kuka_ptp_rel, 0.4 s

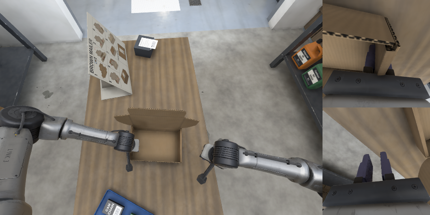R joints 36 53 -79 137 45 -90 106, 266 -197 960, 1 0 -100, 43 90 1, 20. L joints 61 37 -119 114 44 -64 96, 302 164 839, 0 3 -100, -1 100 3, 9. Torso joints 493. Base. Head 3 68. Camera 216 3 1617, 38 2 -93, 6 -100 0

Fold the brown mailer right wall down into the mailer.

R: PTP_REL {A1 -0.80, A2 0.72, A3 0.08, A4 0.97, A5 -0.49, A6 0.01, A7 2.02}
L: PTP_REL {A1 -0.44, A2 9.12, A3 -2.68, A4 4.87, A5 -4.98, A6 2.20, A7 -3.16}
L: GRIP(4.4)
